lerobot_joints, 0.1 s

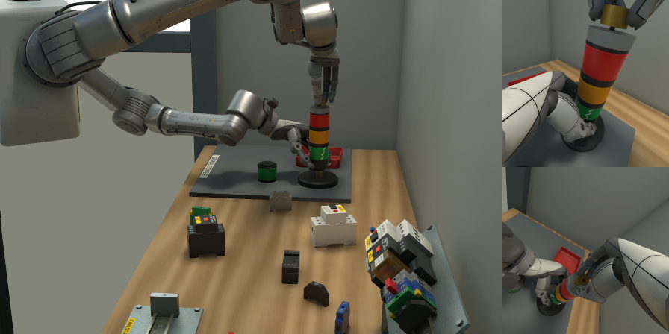R joints 107 48 -111 97 98 -26 21, 727 -71 233, 1 -1 -100, 67 75 0, 20, tips 15 31 134, 26 67 136, 7 68 135, -11 62 132. L joints 43 18 -56 88 5 -55 111, 726 -72 67, 23 -66 -72, -94 -33 0, 41, tips 14 -23 134, 25 -79 135, 7 -81 135, -11 -74 131. Torso joints 742. Base. Camera -206 -1614 656, 41 85 -32, 90 -44 -1
{"right_j1.pos": 106.6, "right_j2.pos": 48.4, "right_j3.pos": -111.1, "right_j4.pos": 96.6, "right_j5.pos": 97.8, "right_j6.pos": -25.6, "right_j7.pos": 20.5, "right_grip.pos": 19, "right_thumb_x.pos": 15.4, "right_thumb_y.pos": 31.4, "right_thumb_z.pos": 134.2, "right_index_x.pos": 26.0, "right_index_y.pos": 66.7, "right_index_z.pos": 135.7, "right_middle_x.pos": 6.8, "right_middle_y.pos": 68.4, "right_middle_z.pos": 135.1, "right_ring_x.pos": -11.0, "right_ring_y.pos": 61.7, "right_ring_z.pos": 131.7, "left_j1.pos": 43.4, "left_j2.pos": 18.4, "left_j3.pos": -56.4, "left_j4.pos": 88.0, "left_j5.pos": 5.1, "left_j6.pos": -54.9, "left_j7.pos": 110.8, "left_grip.pos": 39, "left_thumb_x.pos": 14.1, "left_thumb_y.pos": -23.1, "left_thumb_z.pos": 133.7, "left_index_x.pos": 25.1, "left_index_y.pos": -79.0, "left_index_z.pos": 135.4, "left_middle_x.pos": 6.6, "left_middle_y.pos": -81.3, "left_middle_z.pos": 135.3, "left_ring_x.pos": -11.0, "left_ring_y.pos": -73.8, "left_ring_z.pos": 131.3, "t1.pos": 741.9, "forward.pos": 0.0, "left.pos": 0.0, "turn_left.pos": 0.0}

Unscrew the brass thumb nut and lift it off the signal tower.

{"right_j1.pos": 95.0, "right_j2.pos": 48.8, "right_j3.pos": -90.9, "right_j4.pos": 88.5, "right_j5.pos": 110.6, "right_j6.pos": -40.9, "right_j7.pos": -12.1, "right_grip.pos": 5, "right_thumb_x.pos": 16.4, "right_thumb_y.pos": 49.4, "right_thumb_z.pos": 129.2, "right_index_x.pos": 23.4, "right_index_y.pos": 55.6, "right_index_z.pos": 132.0, "right_middle_x.pos": 6.6, "right_middle_y.pos": 63.1, "right_middle_z.pos": 133.1, "right_ring_x.pos": -11.0, "right_ring_y.pos": 61.7, "right_ring_z.pos": 131.7, "left_j1.pos": 43.2, "left_j2.pos": 18.3, "left_j3.pos": -56.5, "left_j4.pos": 87.4, "left_j5.pos": 5.0, "left_j6.pos": -54.5, "left_j7.pos": 110.8, "left_grip.pos": 25, "left_thumb_x.pos": 17.1, "left_thumb_y.pos": -62.1, "left_thumb_z.pos": 120.7, "left_index_x.pos": 22.4, "left_index_y.pos": -52.5, "left_index_z.pos": 127.3, "left_middle_x.pos": 6.5, "left_middle_y.pos": -66.2, "left_middle_z.pos": 131.1, "left_ring_x.pos": -11.1, "left_ring_y.pos": -74.2, "left_ring_z.pos": 131.3, "t1.pos": 741.5, "forward.pos": 0.0, "left.pos": -0.1, "turn_left.pos": 0.0}
